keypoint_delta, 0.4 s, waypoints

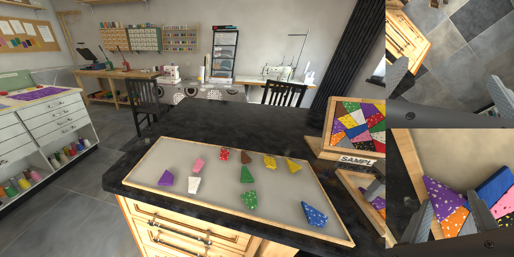R 534 376 246, 1 100 0, 96 0 -28, 49. L -312 -20 -30, 0 100 0, -92 0 -39, 110. Base. Head -23 31. Camera 413, 0 51 86, 100 0 0

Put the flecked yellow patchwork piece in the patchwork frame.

R500498500485500503515500497 L500500499 B500500500 E502499
